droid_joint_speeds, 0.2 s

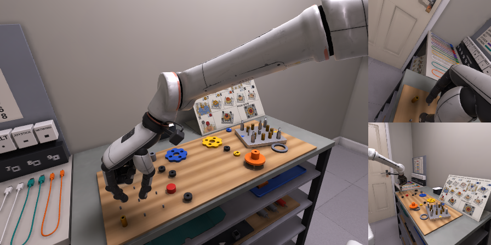R joints -19 10 102 23 49 -75, 581 293 887, 1 2 -100, 51 86 2, 11, tips 22 43 176, 22 91 178, 9 61 106, -14 57 94, -30 55 84. Torso joints 332. Base. Camera 187 414 1257, 71 -56 -42, -65 -76 -8

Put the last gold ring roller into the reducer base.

[-0.26, 0.16, -0.08, 0.01, -0.22, 0.25, 0.92, 0.000, 0.000, 0.000, 0.000, 0.000, 0.000, 0.000, 0.000, 0.000, 0.000, 0.000, 0.000, 0.000, 0.000, 0.000, 0.000, 0.000, 0.000, 0.00]
